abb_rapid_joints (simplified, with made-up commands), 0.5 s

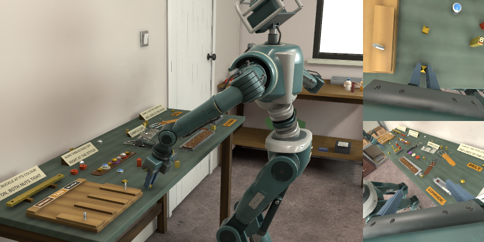R joints -48 47 79 129 -57 91 -45, 246 -369 258, 44 65 -62, 83 -56 -1, 110. L joints 69 106 -104 100 -79 33 -23, 310 567 17, 40 -6 -92, -15 -99 0, 15. Torso joints 403. Base. Camera -356 1813 632, 39 -88 -27, -92 -40 0
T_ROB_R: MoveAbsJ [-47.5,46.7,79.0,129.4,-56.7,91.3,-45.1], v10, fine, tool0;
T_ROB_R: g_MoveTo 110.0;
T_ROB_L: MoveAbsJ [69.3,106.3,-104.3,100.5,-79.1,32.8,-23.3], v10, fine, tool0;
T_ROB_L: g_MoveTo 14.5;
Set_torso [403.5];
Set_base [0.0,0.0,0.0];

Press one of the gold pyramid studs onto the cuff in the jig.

T_ROB_R: MoveAbsJ [-47.6,46.6,78.7,129.4,-56.9,91.1,-45.4], v10, fine, tool0;
T_ROB_L: MoveAbsJ [72.8,111.4,-96.5,111.2,-87.8,43.2,-10.4], v150, fine, tool0;
T_ROB_L: g_MoveTo 0.0;
Set_torso [405.1];
